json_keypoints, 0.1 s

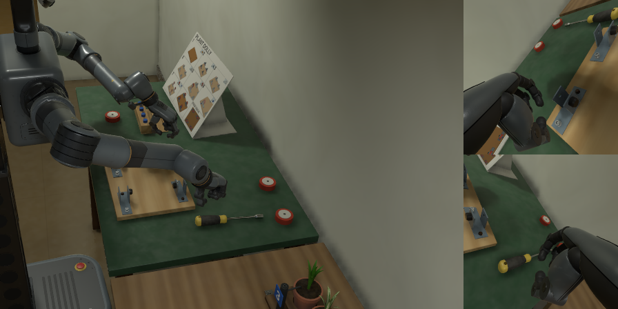R 493 -370 943, 1 0 -100, 87 49 1, 8, tips 17 29 107, 25 64 109, 6 44 75, -13 40 66. L 484 72 893, 1 0 -100, -87 49 -1, 8, tips 17 -29 107, 25 -63 109, 6 -44 75, -13 -40 67. Base. Camera 2 -1532 2022, 35 74 -58, 93 -37 9
{"right": {"points": [491.7, -370.2, 1063.4, 480.4, -377.2, 943.4, 504.6, -363.4, 943.5], "thumb": [17.2, 29.3, 107.3], "index": [25.5, 63.8, 109.3], "middle": [5.6, 43.5, 74.7], "ring": [-13.1, 40.5, 66.3]}, "left": {"points": [483.1, 71.4, 1013.3, 471.8, 78.6, 893.2, 496.2, 64.7, 893.3], "thumb": [16.9, -29.0, 107.4], "index": [25.5, -63.5, 109.3], "middle": [5.6, -43.7, 74.9], "ring": [-13.1, -40.2, 66.8]}, "base": [0.0, 0.0, 0.000]}

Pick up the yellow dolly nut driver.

{"right": {"points": [491.7, -370.3, 1063.5, 479.9, -377.5, 943.4, 505.0, -363.3, 943.6], "thumb": [17.2, 28.3, 109.3], "index": [25.5, 64.8, 111.3], "middle": [5.6, 43.5, 75.6], "ring": [-13.3, 40.7, 66.2]}, "left": {"points": [483.1, 71.3, 1012.9, 471.6, 78.7, 892.9, 496.2, 64.7, 893.0], "thumb": [16.8, -29.1, 107.4], "index": [25.7, -63.5, 109.3], "middle": [5.6, -44.0, 74.8], "ring": [-13.1, -40.2, 66.9]}}
